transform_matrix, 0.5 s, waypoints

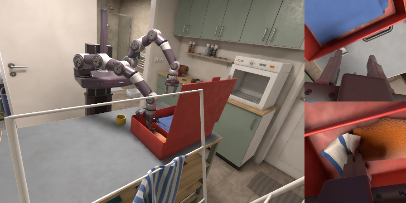R 549 77 892, 1 2 -100, 100 -5 0, 3. L 447 338 1070, 5 -5 -100, -57 -82 1, 52. Base. Camera 1220 -514 1462, -69 61 -38, 61 78 13
right matrix: 0.047 0.999 0.005 0.549 0.999 -0.047 0.018 0.077 0.018 0.004 -1.000 0.892; gripper: 0.003
left matrix: 0.819 -0.571 0.055 0.447 -0.569 -0.821 -0.046 0.338 0.071 0.006 -0.997 1.070; gripper: 0.052
base: 0.000 0.000 0.000

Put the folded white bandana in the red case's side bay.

right matrix: 0.073 0.997 -0.011 0.542 0.997 -0.073 0.009 0.077 0.009 -0.011 -1.000 0.880; gripper: 0.000
left matrix: 0.827 -0.559 0.057 0.447 -0.557 -0.829 -0.047 0.339 0.074 0.007 -0.997 1.070
